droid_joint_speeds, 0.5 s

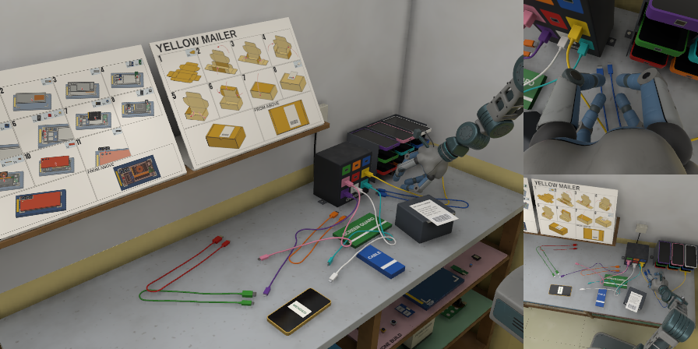R joints 31 -14 36 117 -30 -5 94, 694 -52 63, 59 35 -73, -8 -87 -49, 32, tips 0 -26 157, 26 0 157, 0 26 158, -26 0 157. Torso joints 578. Base. Camera -368 1014 854, 78 -41 -47, -47 -88 -1

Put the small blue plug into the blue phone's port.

[-0.04, 0.02, 0.22, -0.19, -0.06, -0.07, -0.03, 0.89, 0.000, 0.015, 0.000, -0.014, 0.000, 0.000, 0.000, -0.016, 0.001, 0.016, 0.000, 0.000, 0.000, 0.000, 0.000, 0.000]
